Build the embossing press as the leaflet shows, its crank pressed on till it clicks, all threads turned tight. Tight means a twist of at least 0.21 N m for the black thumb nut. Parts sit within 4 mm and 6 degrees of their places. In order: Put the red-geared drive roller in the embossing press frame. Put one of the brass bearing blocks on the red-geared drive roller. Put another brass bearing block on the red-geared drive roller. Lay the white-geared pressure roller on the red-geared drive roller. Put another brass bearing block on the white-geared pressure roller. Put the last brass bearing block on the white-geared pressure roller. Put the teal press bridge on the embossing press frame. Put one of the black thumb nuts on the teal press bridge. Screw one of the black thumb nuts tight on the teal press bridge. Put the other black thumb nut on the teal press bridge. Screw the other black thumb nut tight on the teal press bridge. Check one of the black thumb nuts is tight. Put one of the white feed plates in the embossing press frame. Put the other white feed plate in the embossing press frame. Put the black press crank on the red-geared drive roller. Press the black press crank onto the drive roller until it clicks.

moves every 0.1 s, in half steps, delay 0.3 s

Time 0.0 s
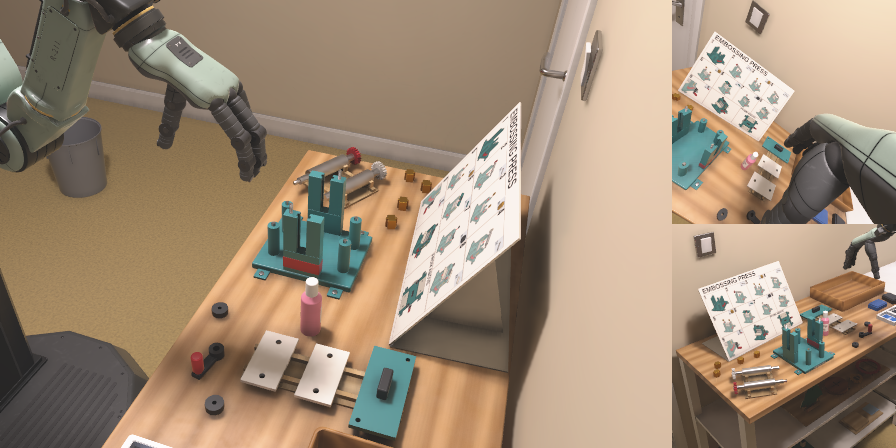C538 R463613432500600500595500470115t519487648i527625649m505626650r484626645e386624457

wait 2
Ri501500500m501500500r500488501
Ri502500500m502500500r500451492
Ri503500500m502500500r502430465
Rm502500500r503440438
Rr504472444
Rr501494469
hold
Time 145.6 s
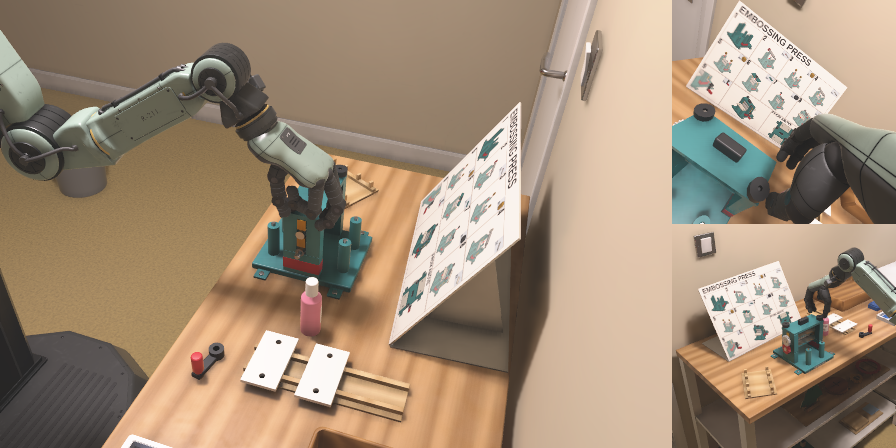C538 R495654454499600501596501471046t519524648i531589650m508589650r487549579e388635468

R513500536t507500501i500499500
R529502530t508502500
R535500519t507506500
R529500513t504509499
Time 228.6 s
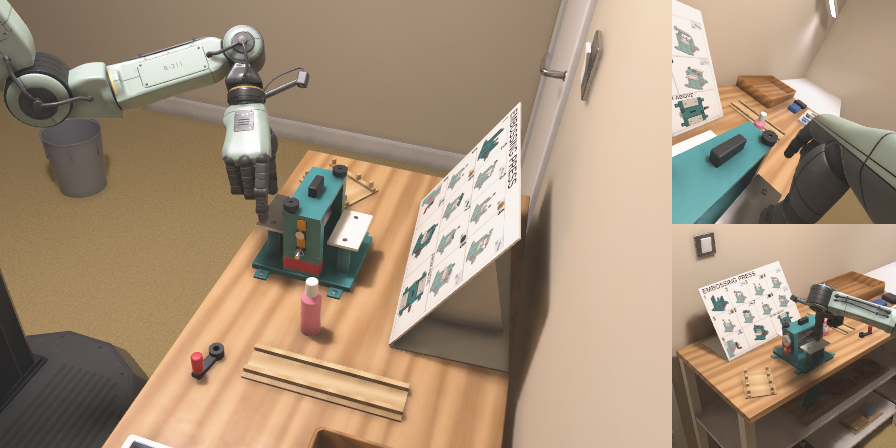C538 R478661471517598486493487401054t519506649i519606650m508553589r487548579e384620484

R485522439474454537500t500508500i500495500
R484526441474454537500t500502500i500495500
R484528441474452537500t500503500
R484528441474452537500t501502499i501494499
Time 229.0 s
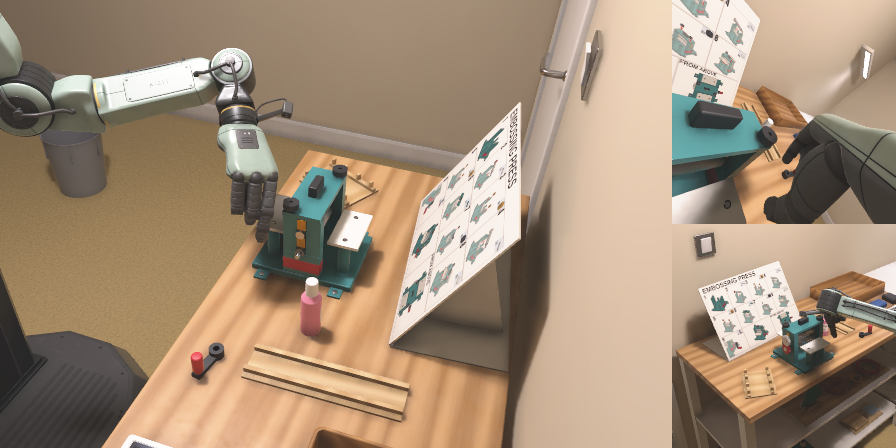C538 R474664455494594468539472412033t519520649i519591650m508553589r487548579e378623480

R482528440474454537500t501513497i502485497m500500497r500501498
R482528440474454537500t501500500i500499500m500500501r500500501
R482530440475454537500t500498501i499504501m500500501r500500501
R481530442477456534500
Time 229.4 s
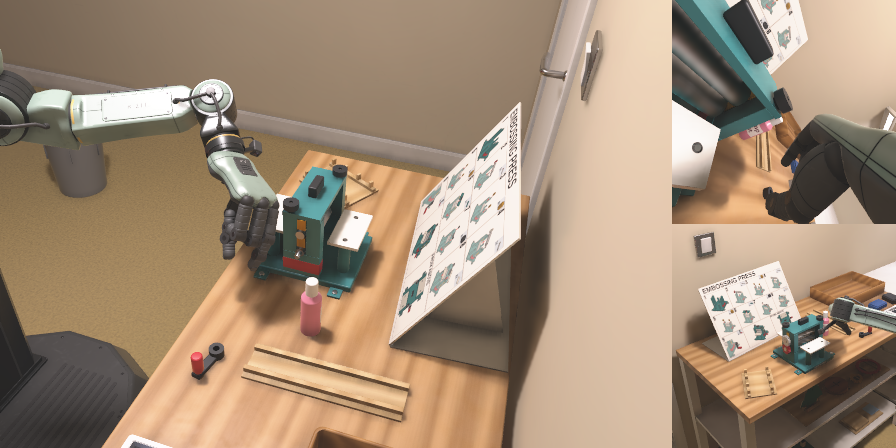C538 R470669441483582446574474438026t519524649i520586650m508553589r487548579e369625476

R483532447481462529500
R485536454484472522500
R491536466491482511500
R495532476496490505500
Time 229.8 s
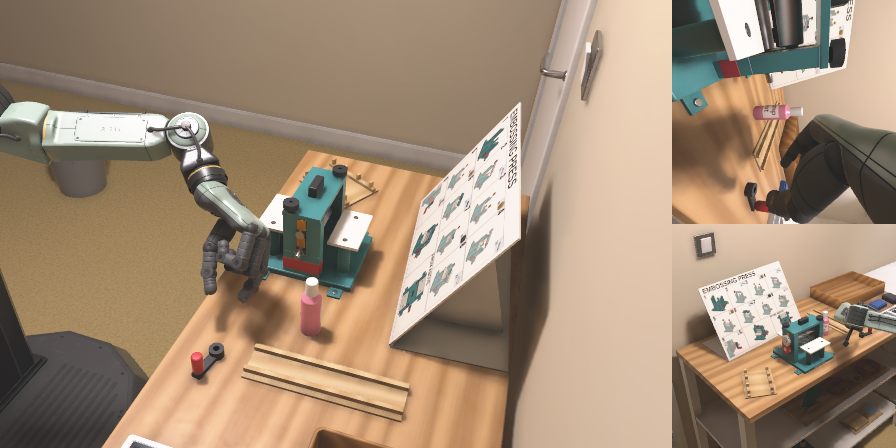C538 R466675427484565426595490471024t520526649i520585650m508553590r487548580e359627473

R499520487i500501500
R498510495500500500500
hold
R500500500
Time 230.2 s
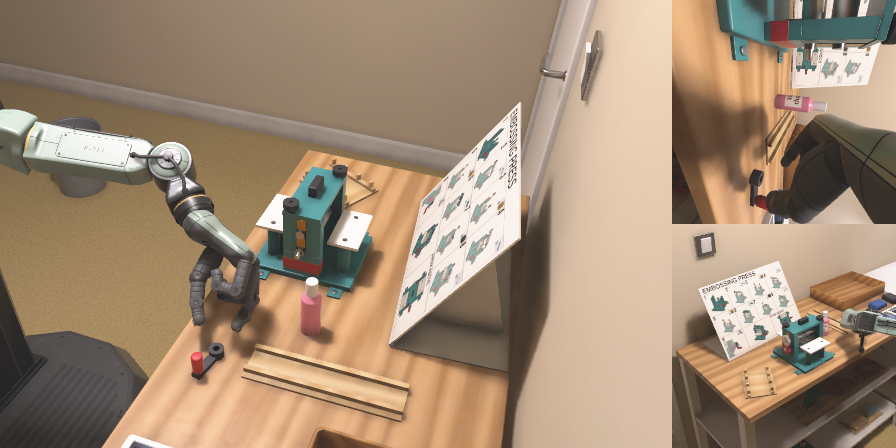C538 R464682418489557419599500486024t520525649i520586650m508553590r487548580e356627473

hold
hold
R501504498
R500510496
R500520489
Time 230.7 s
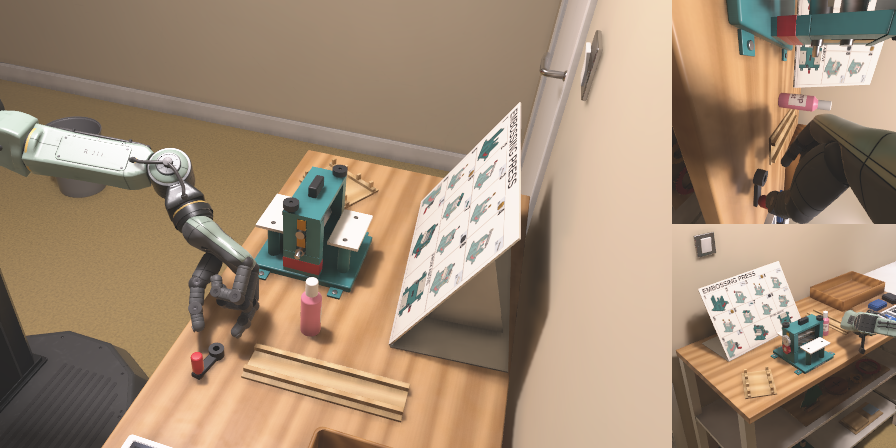C538 R464683417489557419599500486025t520525649i520587650m508553590r487548580e356627473

R499528487
R499528487502500501500
R497522488
R499514493
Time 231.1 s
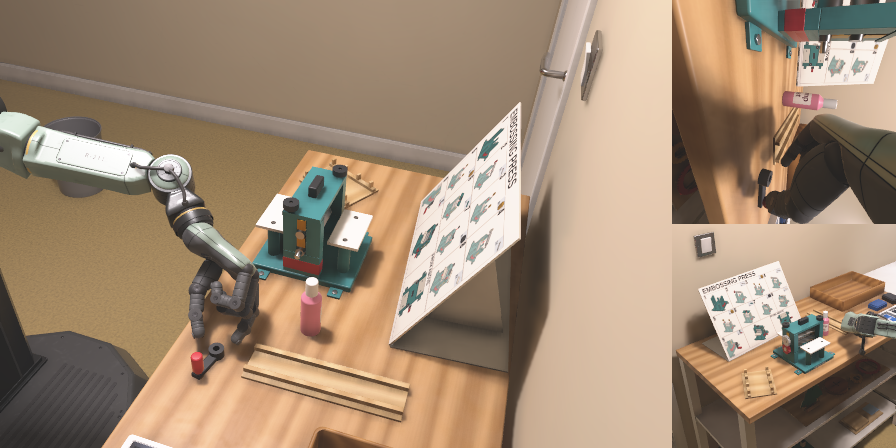C538 R464686416489557419599500486025t520525649i520587650m508553590r487548580e357627472

R500508496
hold
hold
hold
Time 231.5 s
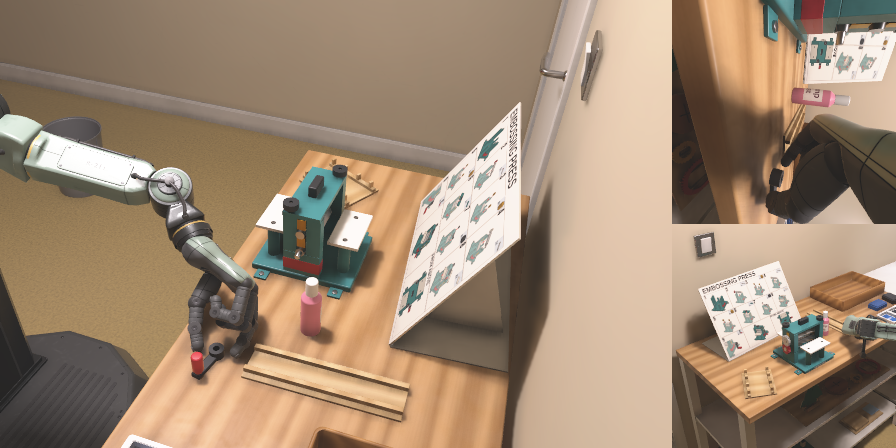C538 R463691414489558419599500486025t520525649i520587650m508553590r487548580e358627472

Rt500504500i500495500
Rt500506500i500494500
Ri500494500
Rt500505500i501494500
Rt500504500i501494500
Rt500505500i501494500
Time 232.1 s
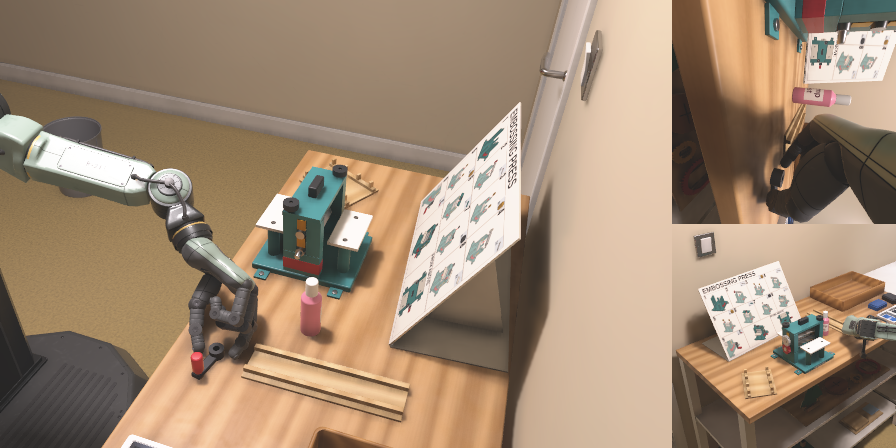C538 R463691413489558419599500486020t520528649i520583650m508553590r487548580e359627472

Rt499505500i500494500
Rt499505500i500494500
Rt500501499i500498499
Rt502514496i503486495m500500498r500500498
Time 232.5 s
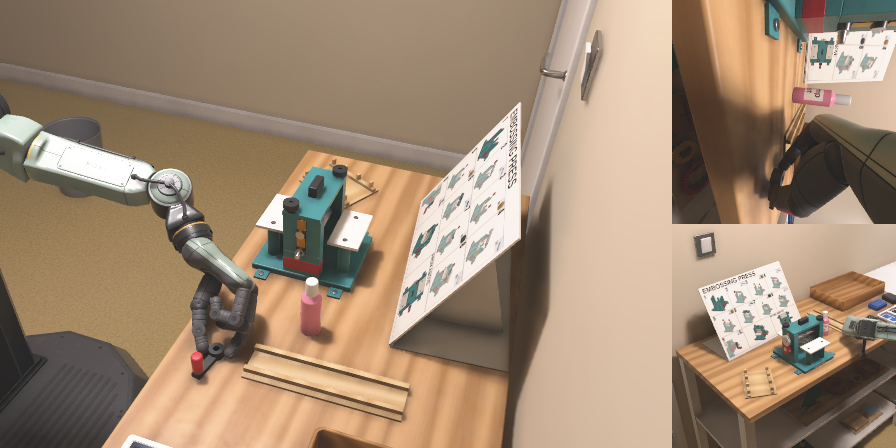C538 R463691413489558419599500486011t520534649i521576650m508553590r487548580e359627472

Rt503528490i505473489m500499496r500500496
Rt505537484i507465483
Rt504536485m500500496r500500496
Rt505536485i506465483m500500496r500500497
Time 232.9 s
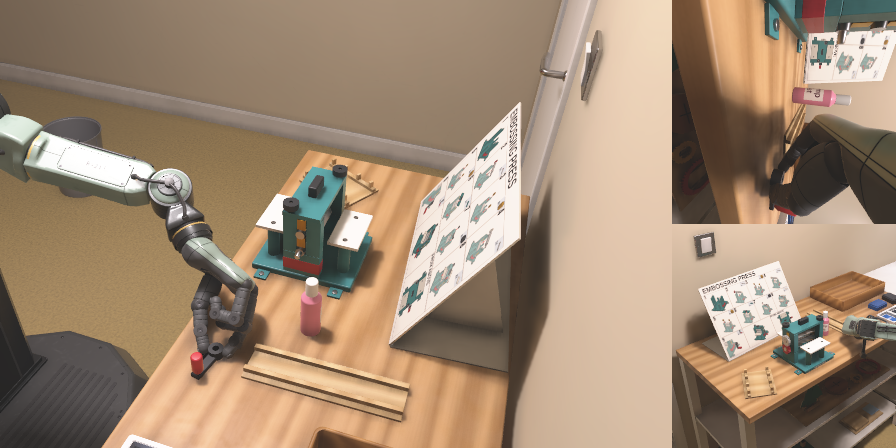C538 R463691413489558419599500486008t519536649i521573650m508553589r487548580e359627472

R500492500m500500496r500500497
R500482500m500500496r500500497
R501472503503500499500
R504460506508500497500m500500496r500501497
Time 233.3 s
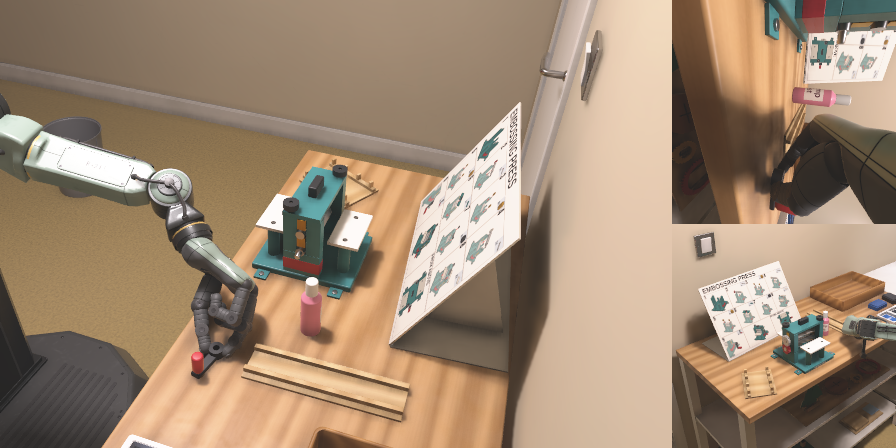C538 R463691413489558419599500486005t519538648i521572650m508552584r487548574e359627472

R509456510518500493500
R516462518534498486500t506535485m500500497r500501497
R522470525543496481500
R526478526545494480500m500501498r500501498
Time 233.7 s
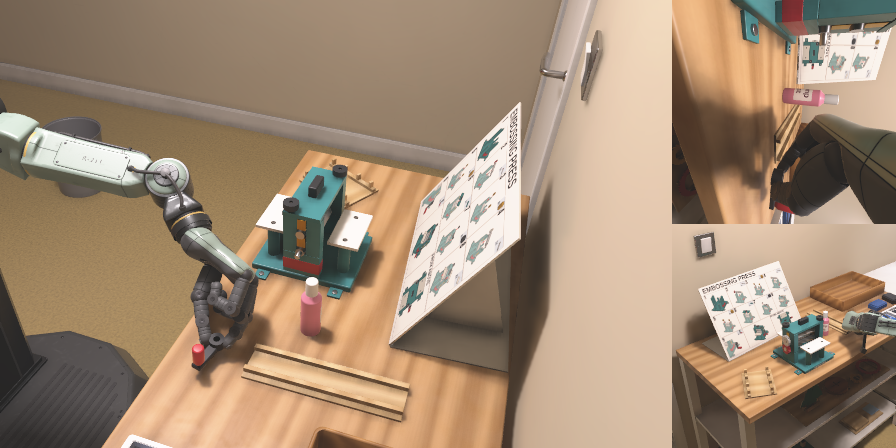C538 R464685414489560421599499486005t519538648i522572650m508552580r487549571e357627472

R526484526547494481500
R526488526547496481500m500502499r500502499
R526488526547496481500
R527490524548496479500
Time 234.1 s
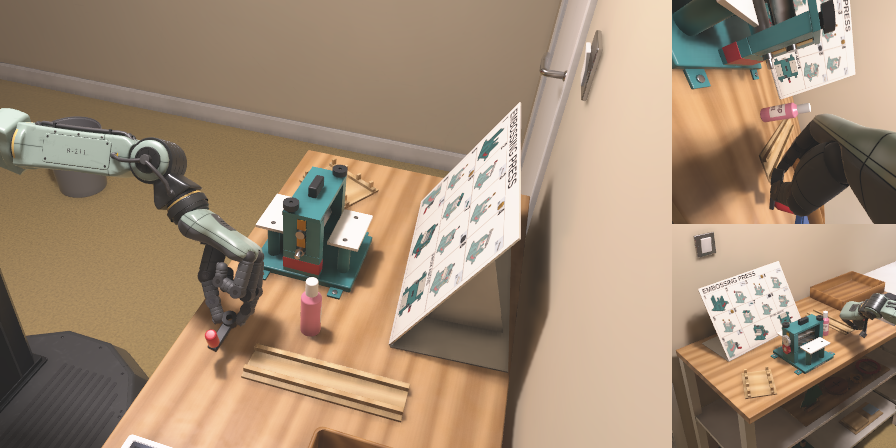C538 R469679420500581442599491488005t519538648i522572650m508553577r487550568e354627472

R527490524548496479500
R524490525548494479500
R524492525548494479500
R524494525550496480500
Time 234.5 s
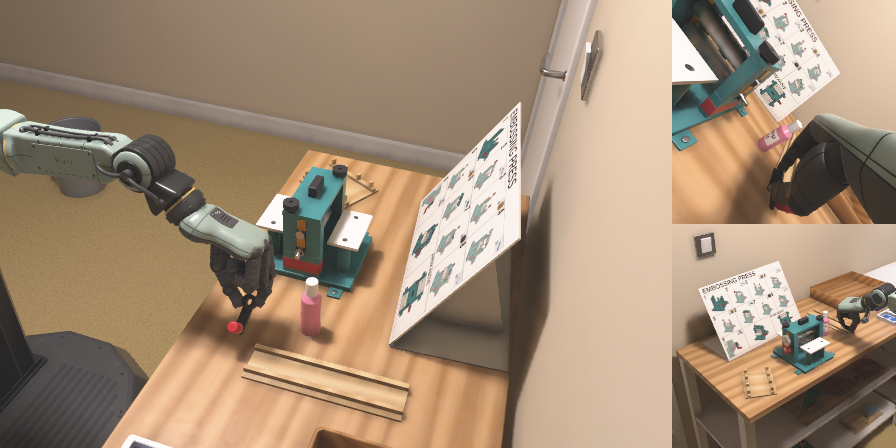C538 R475677427515595474597481486006t519538648i522572650m508554576r487552567e355627471

R526494526550496480500
R528496527547494481500
R525500528545496482500
R522504531538496483500
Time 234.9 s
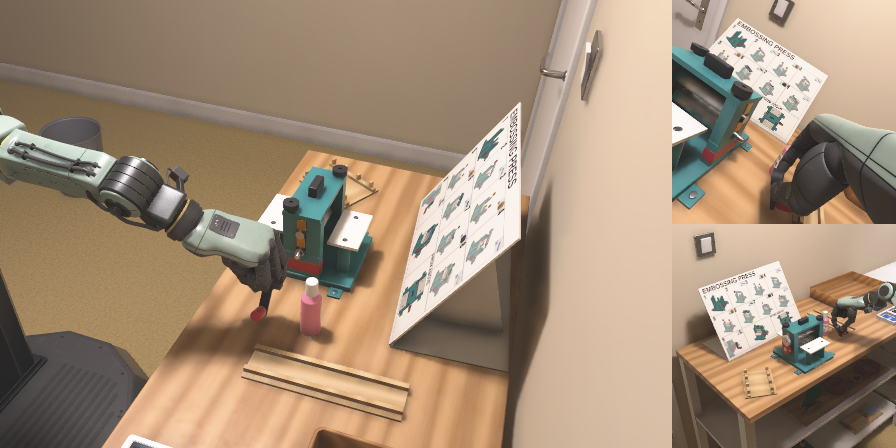C538 R481675435531595511594472481006t519538648i522572650m508554576r487552567e358627468

R517508531527498488500
R512508527516500494500t507535485
R509508519
R504506510
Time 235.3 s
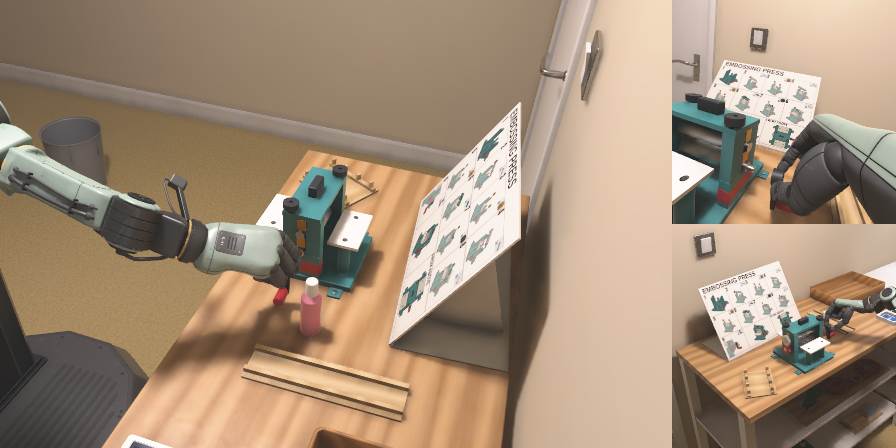C538 R488674442542581541591466474006t519538648i522572650m508554576r487552567e362626465

R502502505
hold
hold
R499500502497500501500
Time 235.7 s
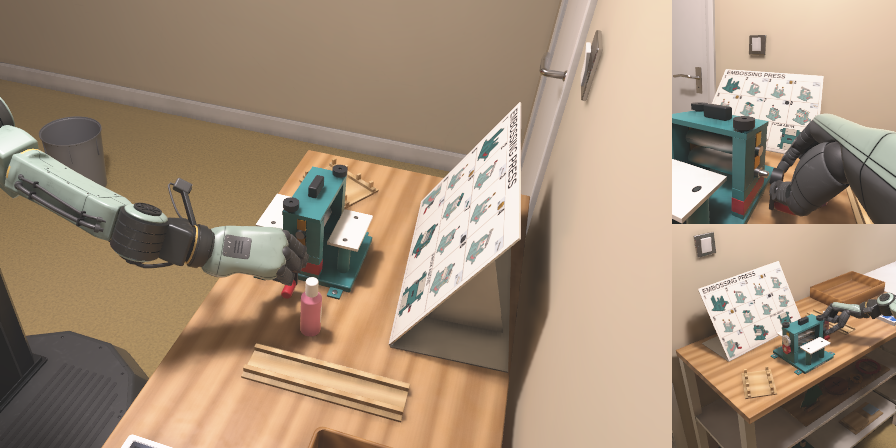C538 R490676447544577546590466472006t520538648i522572650m508554576r487552567e364626465

R501500503495500502500
R503500503489502506500
R502498505483502508500
R501498507483502508500
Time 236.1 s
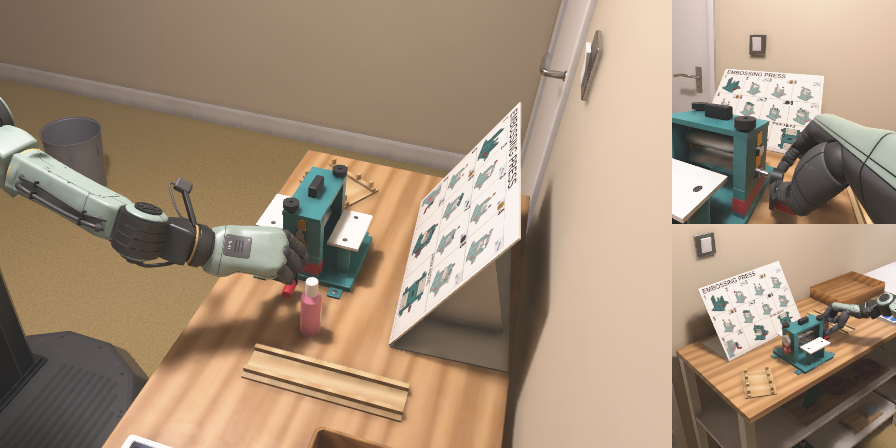C538 R490676447544577546590466472006t520538648i522572650m508554576r487552567e363626465

R503498508483502508500
R503498508490502504500
R502500510495502502500
R502500510
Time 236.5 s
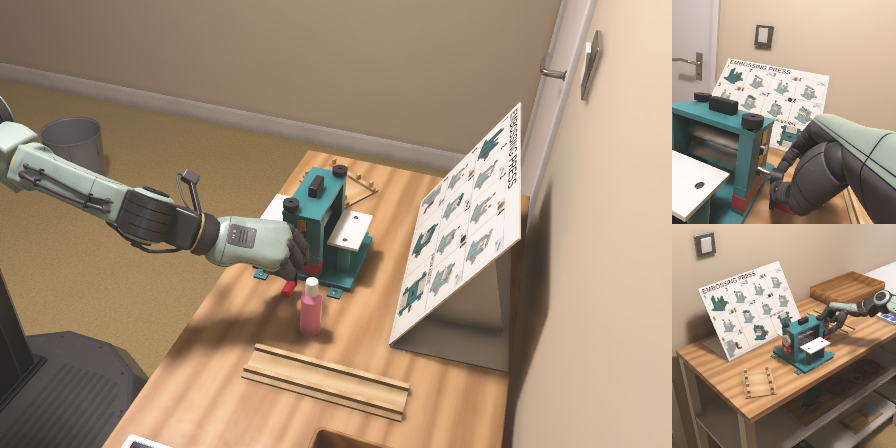C538 R490676448540584537591468474006t520538648i522572650m508554576r487552567e363626466

R503500512
R502502510
hold
hold
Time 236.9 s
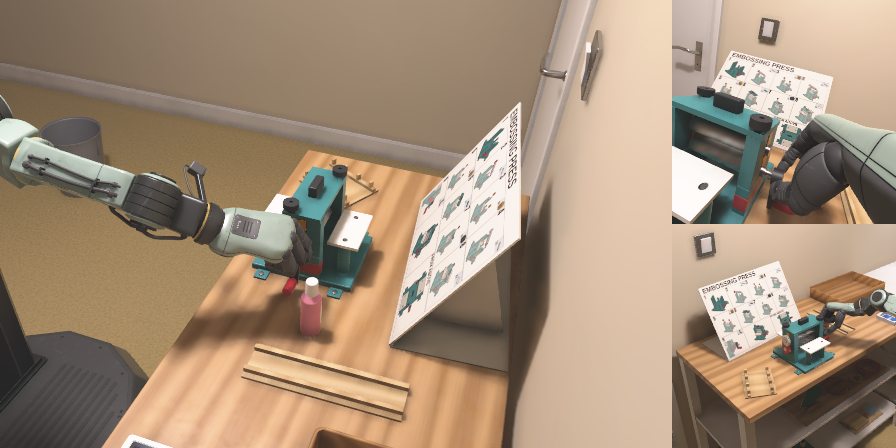C538 R491676449538587532592469475006t520538648i522572650m508554576r487552567e362626467

R500502500
hold
hold
R501502503
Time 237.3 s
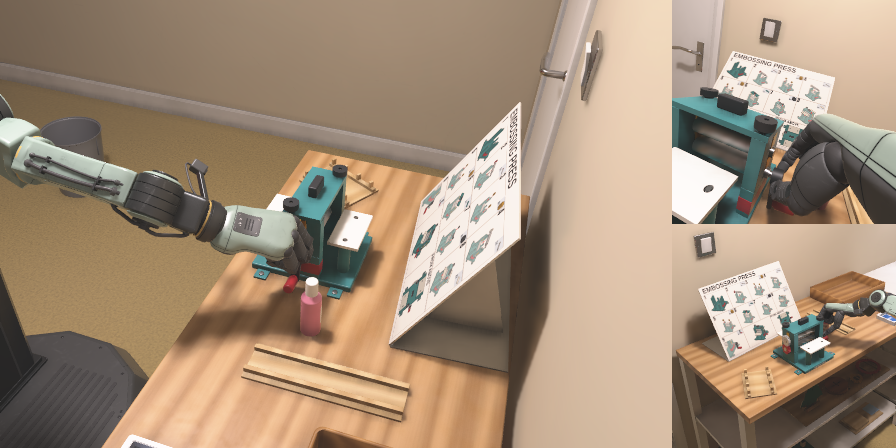C538 R491676450538587532592469475006t521538648i522572650m508554576r487552567e362626467

R500502504
R501500507
R504500510
R505500513
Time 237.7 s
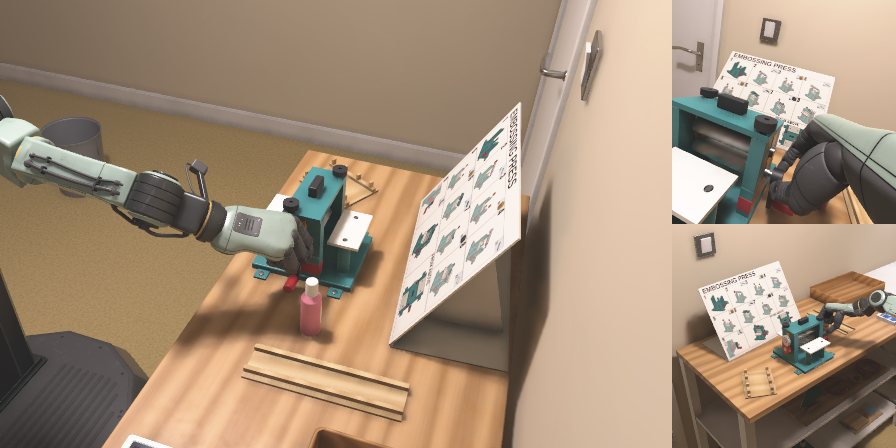C538 R491676451538587532592469475006t521538648i522572650m508554576r487552567e362626467

R504500515
R504500517
R506500518
R506500518
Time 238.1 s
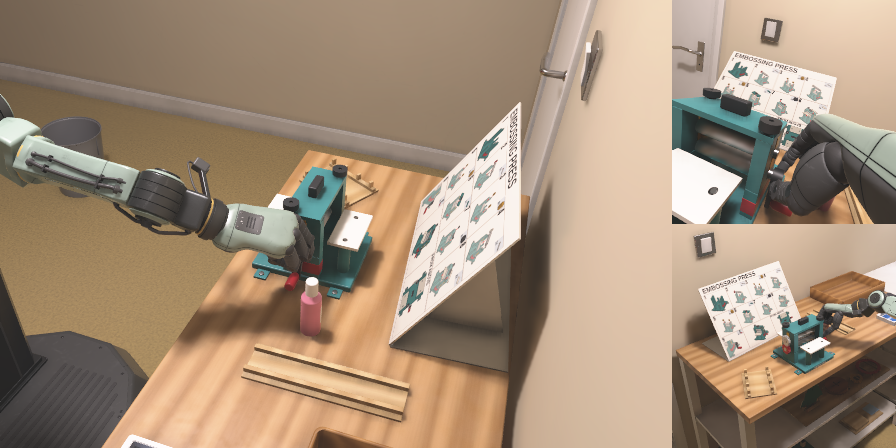C538 R492676452538587532592469475006t521538648i522572650m508554576r487552567e362626468

R505500519
hold
Rt505535485
hold
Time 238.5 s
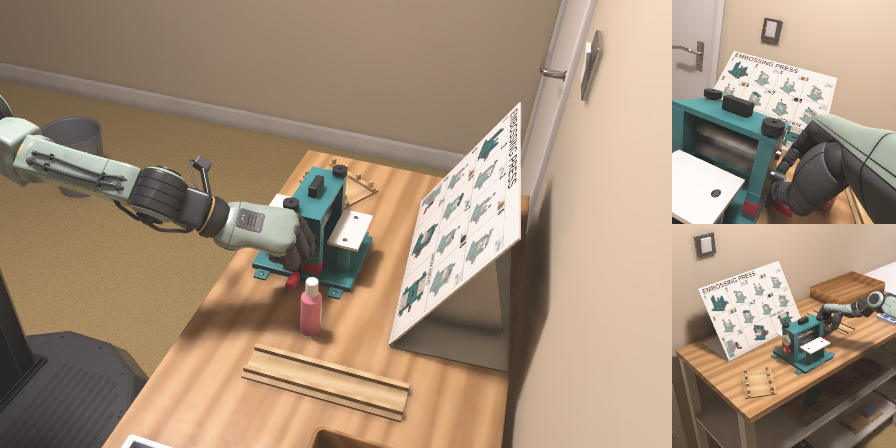C538 R492676453539587531591469474006t519538648i521572650m508554576r487552567e362627468

hold
R503502512
R503502508
R501502503
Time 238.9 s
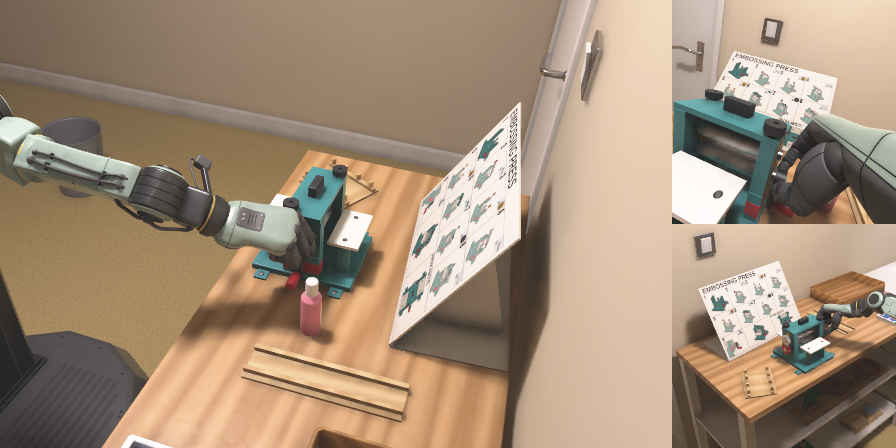C538 R492676453539587531591469474006t517538648i521573650m508554576r487552567e362627468

R499502497
R498502495
R498502495500498500500
hold
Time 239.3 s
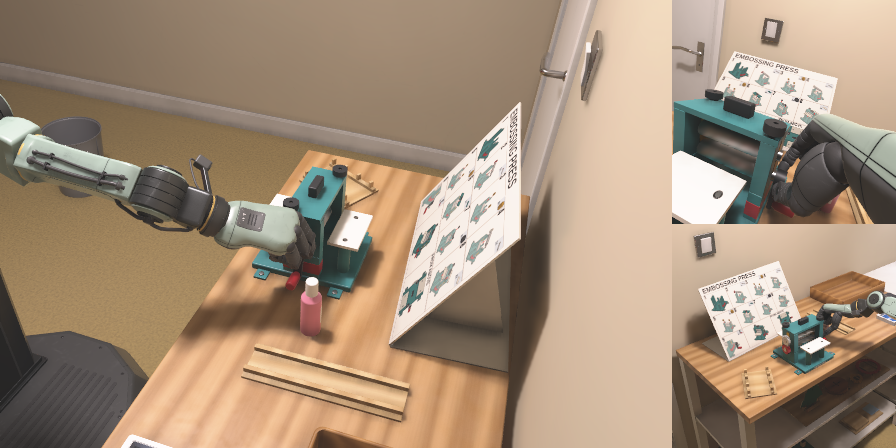C538 R492676453539587531591469474006t517538648i521573650m508554576r487552567e362626468

hold
R499502497
hold
Rt504527490i504472488
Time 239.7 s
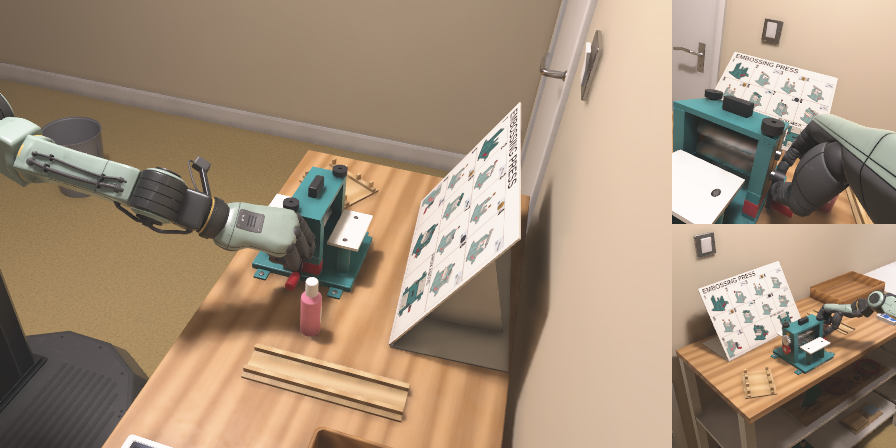C538 R492676453538587532592469475006t518538648i522573650m508554576r487552567e362626468

Rt501509497i501490497
R500500500t499500500i499500500
Rt497500500i495501500
Rt498500500
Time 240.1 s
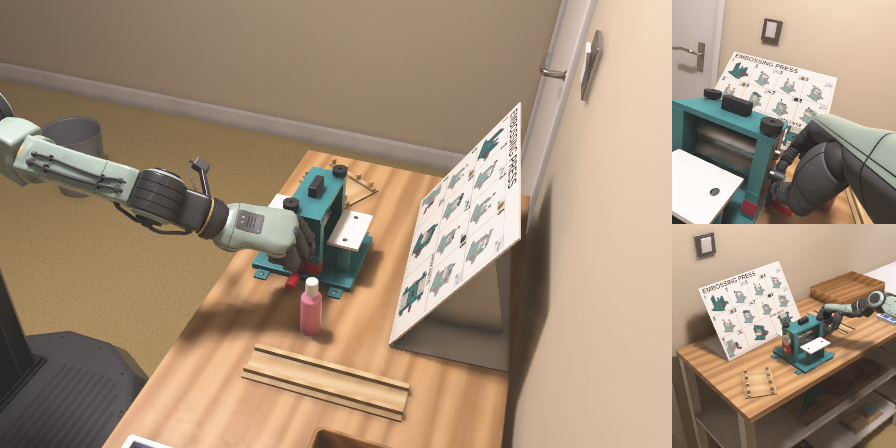C538 R492676452538587532592469475006t521538648i528573650m508555576r487552567e362626468

Rt500500499i499500499
Rt499497499i498502499
Rt500493500i498506499m500499504r500499503
Rt500491500i497510499m500498508r500499506
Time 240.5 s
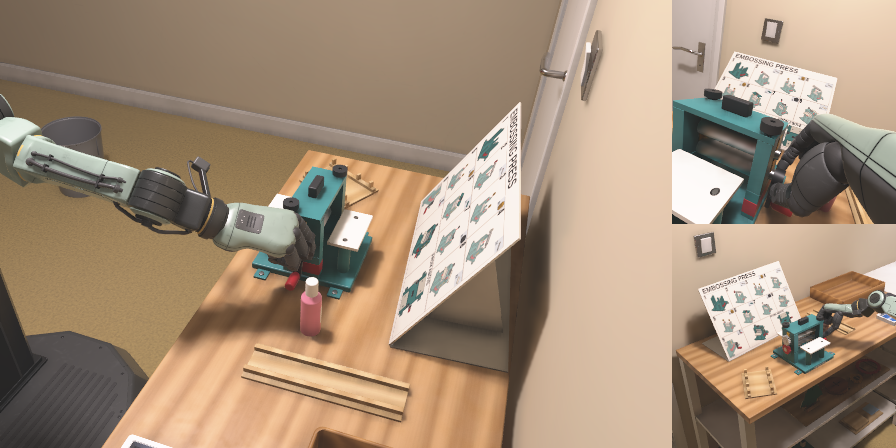C538 R492676452538587532592469475009t519536648i523575651m508555576r487552567e362626468

Rt501495501i498507500m500498509r500499506
R500500500m500499508r500499507
Ri500500501m500500506r500499506
Ri500499500m500500503r500498505
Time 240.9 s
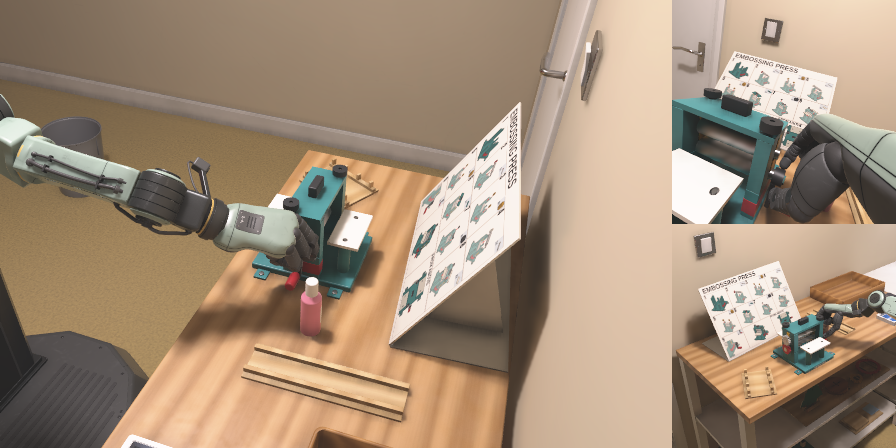C538 R492676452538587532592469475020t519529648i520583649m508553581r487551571e362626468

R498498499m500500502
R497494497
R496486490r500500501
R494476482
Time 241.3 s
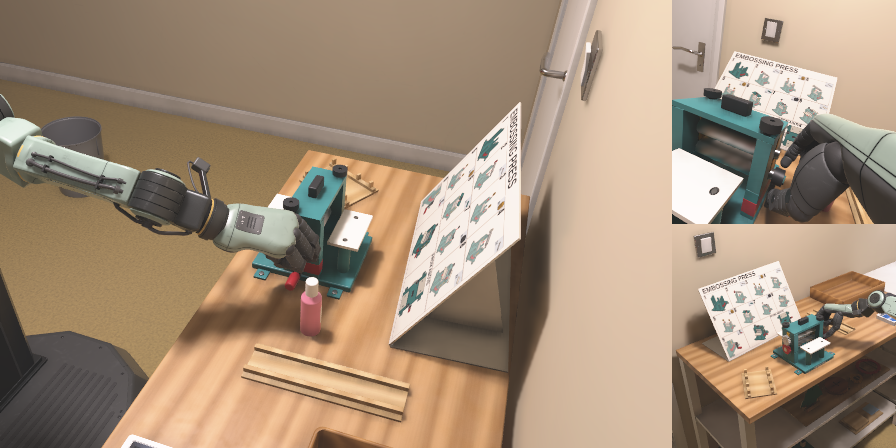C538 R492676452538587532592469475021t519528649i520584650m508552588r487549579e362626468

R489466476
R482458471
R474450474
R464446476
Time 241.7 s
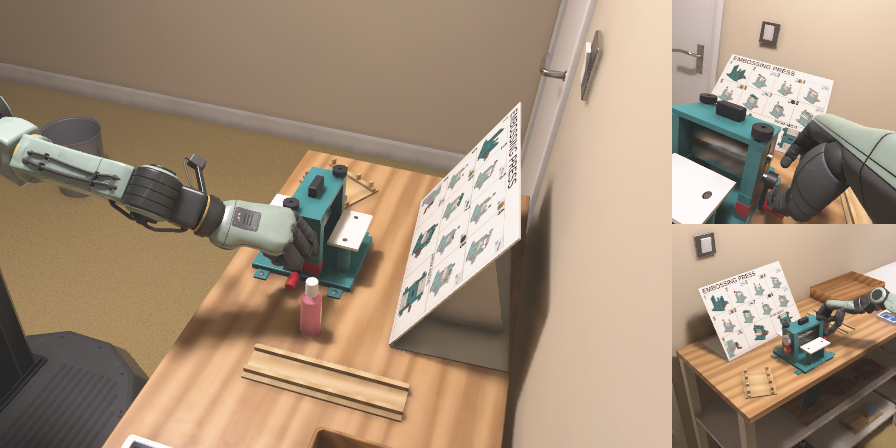C538 R491672449538587532592469475020t519528649i520584650m508552589r487548580e362627468

R455444479
R449442483
R453448487
R463462491
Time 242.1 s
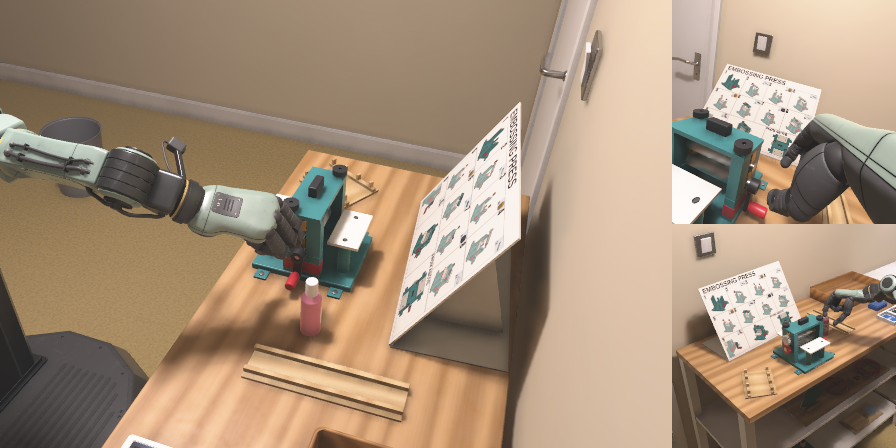C538 R484661444538587532592469475020t519528649i520584650m508552589r487549580e358627468

R478478495
R490490498
R498496499
hold
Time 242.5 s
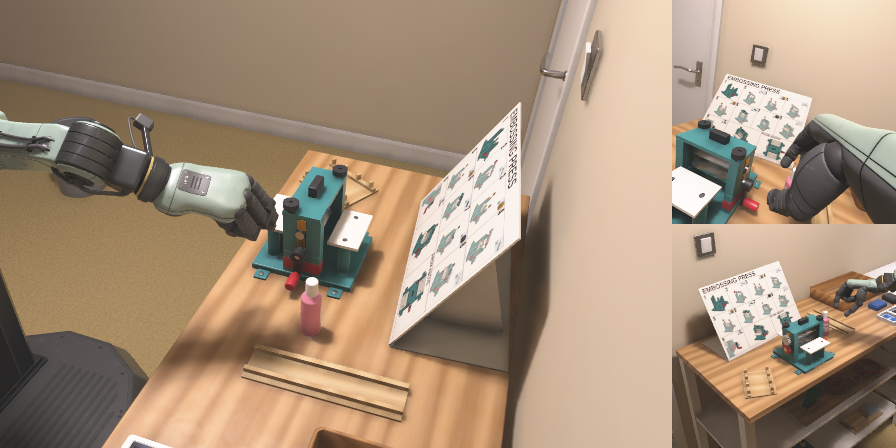C538 R475651441539587532591468475020t519528649i520584650m508552589r487549580e352627470

hold
R502502501499500497500t500501500
R506508502497500492500t501507499i501494499m500501500r500500499
R515524506490502487500t500501500i500499500m500501501r499500500
R527542509487506486500t500505499i500496499r500500499
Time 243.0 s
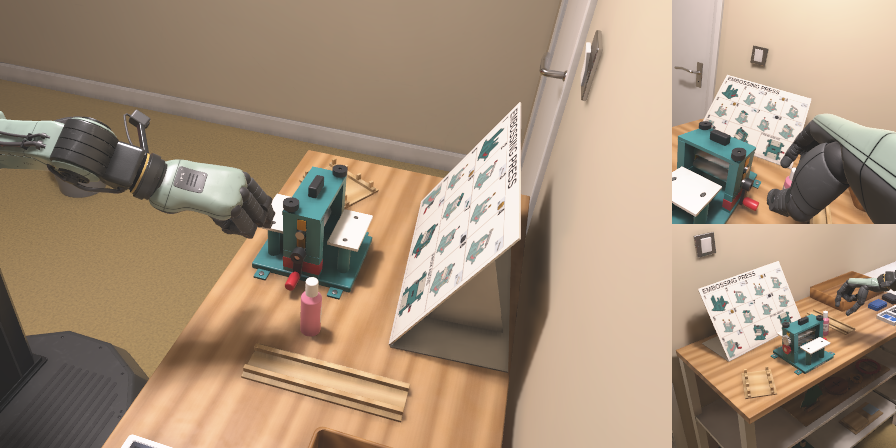C538 R474650441538587532592469475020t519528649i520584650m508552589r487549580e352627471

R539566510487508499500t499497501i499502501r500500501
R550588510488510517500
R548594510492508529500
R537590509497504533500t500499500
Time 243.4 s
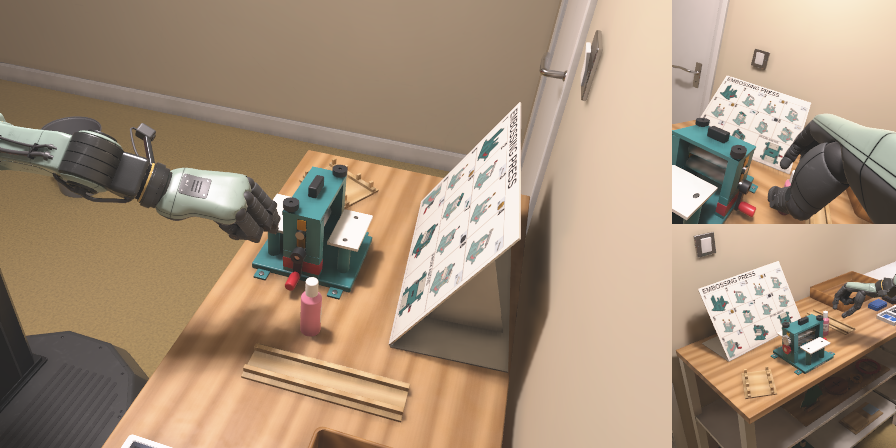C538 R478655442546585526588460476016t520532648i520582649m508553589r486549579e350628472

R525574513500504526500
R515554515501502513500
R508536517499500506500
R507526514499500502500
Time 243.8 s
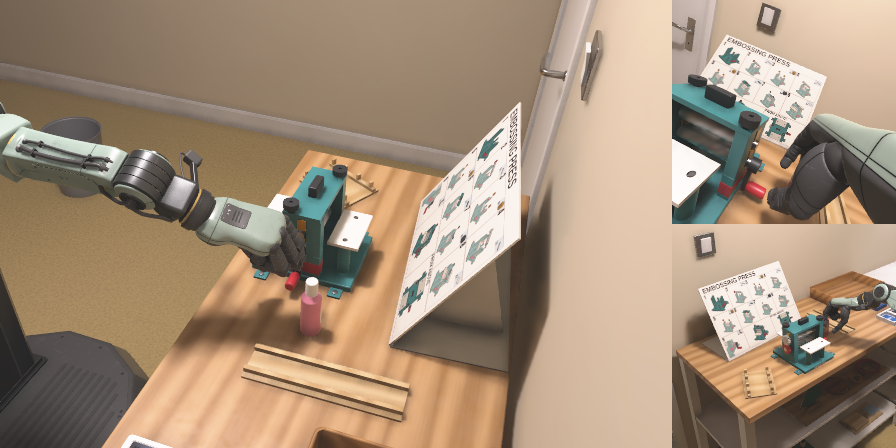C538 R486673443533592519592473473019t519530649i520583650m508553590r487549580e360627468

R507520509
R506514507
R502508505
hold
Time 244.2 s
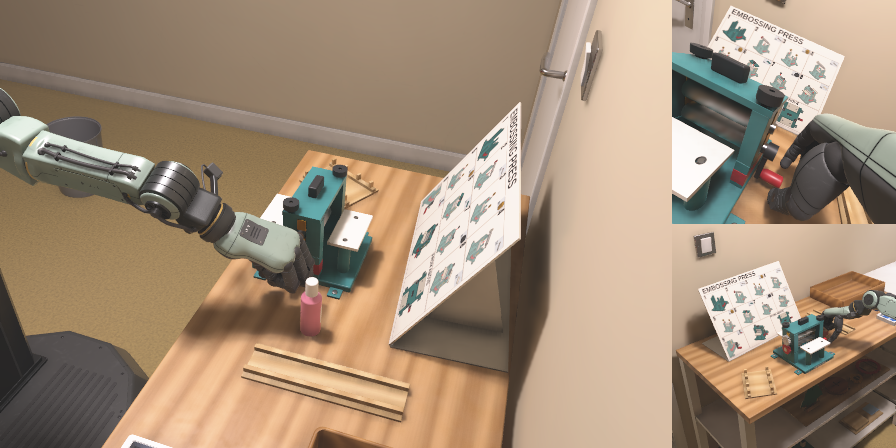C538 R489685447523595519595482472019t519530649i520583650m508553590r487549580e365626467

hold
R500500500
hold
hold
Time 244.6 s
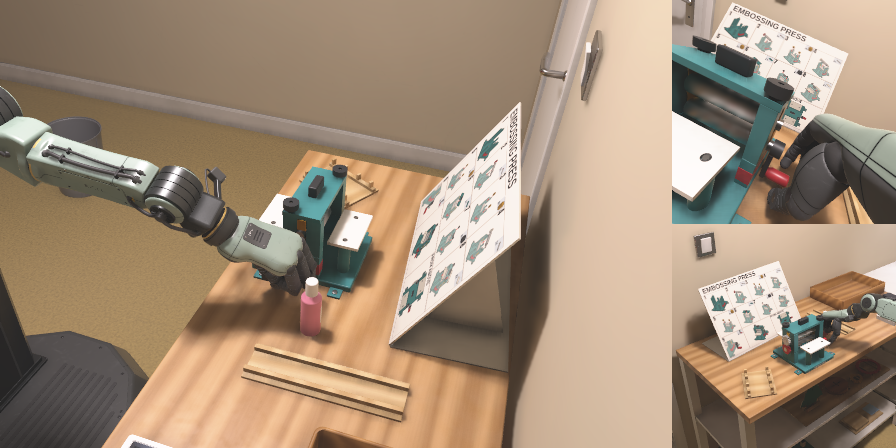C538 R490687448524595519594482472019t519529649i520583650m508553590r487549580e366626467

Rt500503500i500497500
Rt500506500i501493500
hold
Rt500505500i501493500
Rt500505500i501494500
Rt500505500i501494500
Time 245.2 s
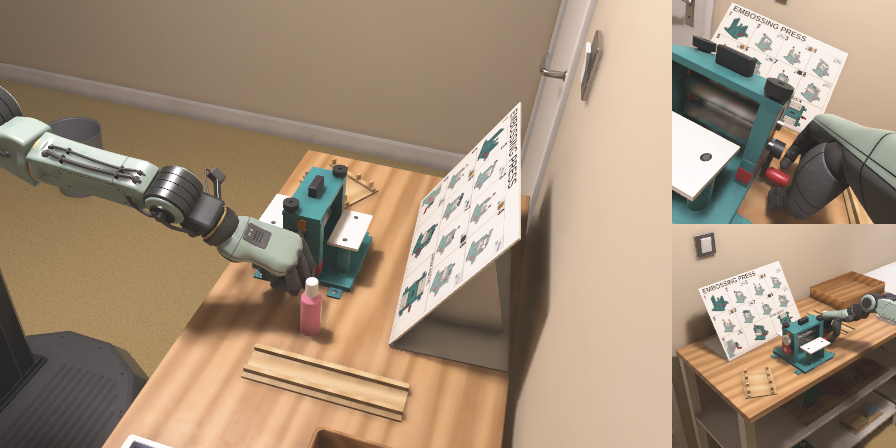C538 R490687448524595519594482472015t519532649i520581650m508553590r487549580e366626467

Rt500505500i501494500
Rt500501499i500497499
Rt501512496i502487495m500500498r500500498
Rt503524491i504476490m500499496r500500496
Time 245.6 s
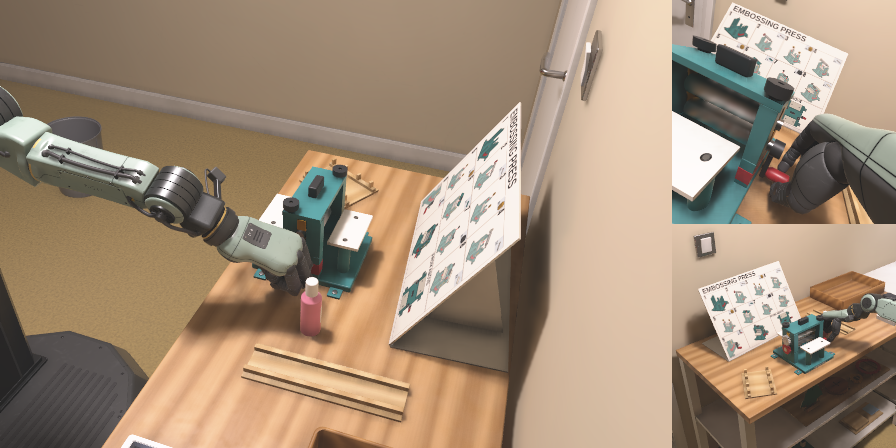C538 R490687448524595519594482472006t519538649i521573651m508553590r487549580e366626467

Rt504531487i506469486
R500500500498500495500t503530488m500500496r500500496
R500500500498502490500m500500496r500500497
R500500500496500490500m500500496r500500497
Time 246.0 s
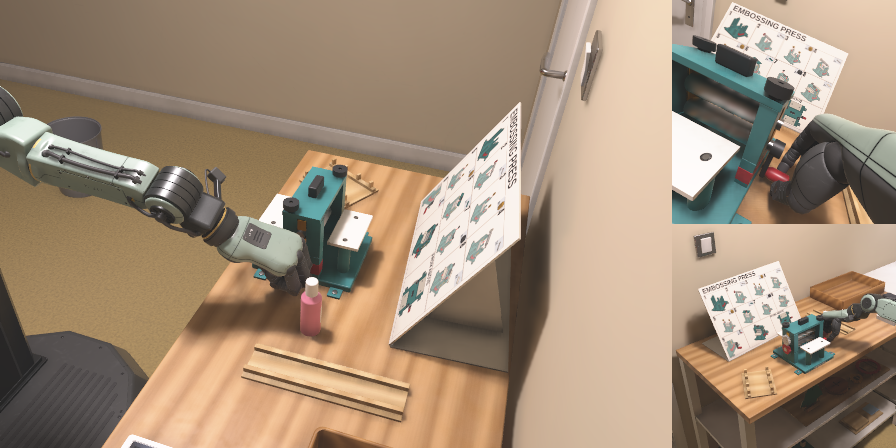C538 R490687448524595519594482472003t520540648i521571650m508553588r487549578e366626467

R503500499496500490500m500500496r500500497
hold
Rm500500496r500501497
R500500500
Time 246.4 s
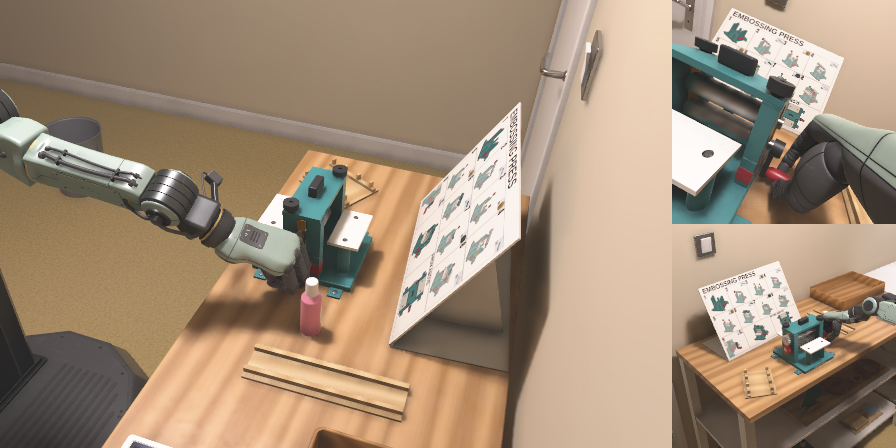C538 R490687448529594517593477472002t520540648i521570650m508552583r487549574e364626468

Rm500500497r500501497
Rt502523492i504477491
Rt500508498i501492498m500500501r500500501
Rt500499500i500501500
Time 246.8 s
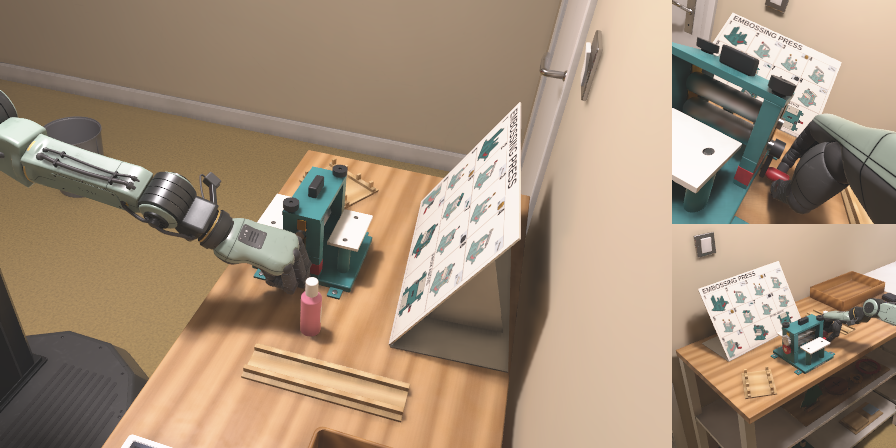C538 R490687448531594517592474472002t520540648i521570650m509553578r487549571e363626468

hold
hold
Rt500500499i500501500
Rt500498500i499503500
Rt500494500i499508500m500500502r500499503
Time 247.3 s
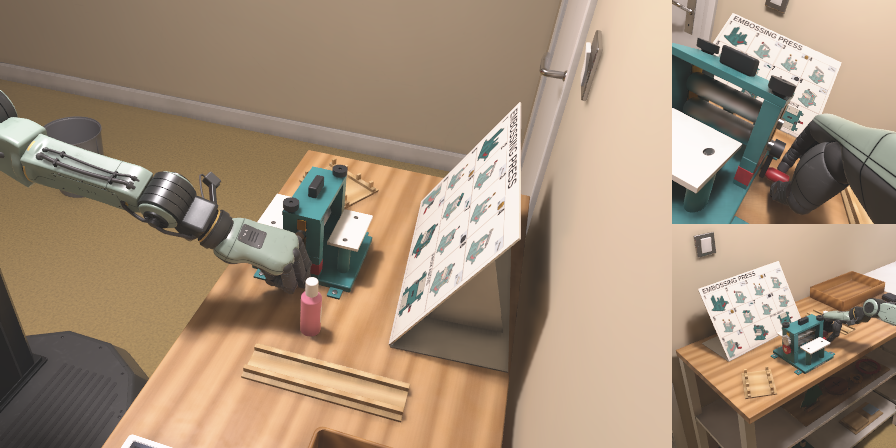C538 R490687448531594517592474472005t519538648i521572650m509553579r487550571e363626468

Rt500489500i499510499r500499506
Rt500488500i499509500m500497505r500499506
Rt500494500m499500507r500500505
Rt500499500m499501508r500500503
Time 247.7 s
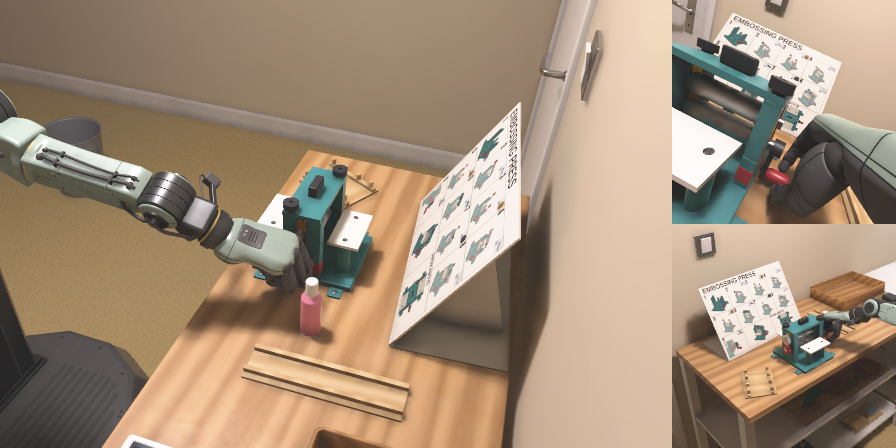C538 R490687448531593517592474472012t519534648i521577650m509553580r487549572e363626468

Rt500502500m500500503r500500502
R498498499m500500503
R497494497m500501502r500500501
R495484491m500501502
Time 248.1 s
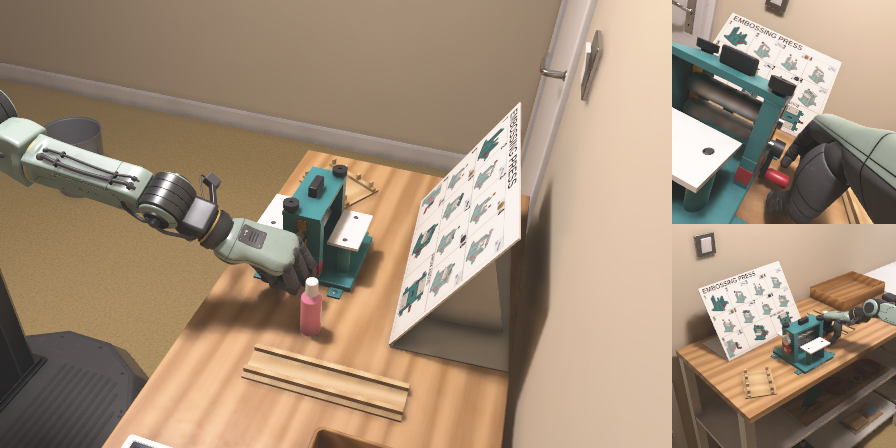C538 R490687448531593517592474472023t519526648i520585650m508552588r487549579e363626468

R488472486
R482458481
R476448479
R469438480
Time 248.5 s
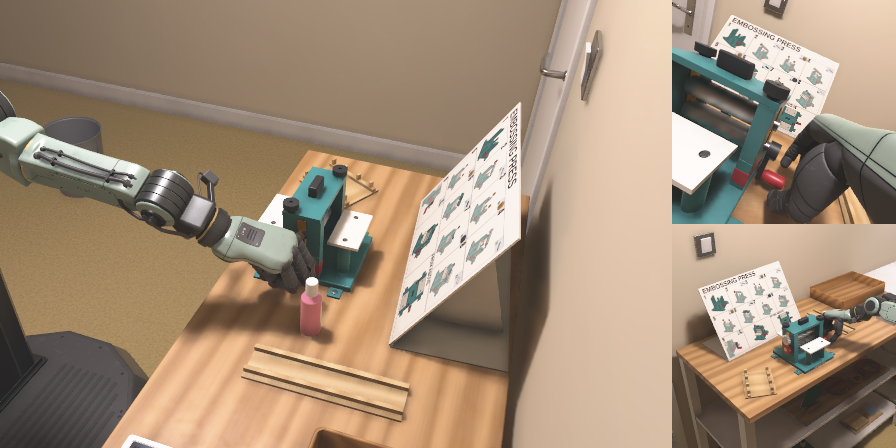C538 R490685446531593517592474472022t519527648i520585650m508552590r487548580e362626468

R464434482
R468440489
R473452491
R483470495
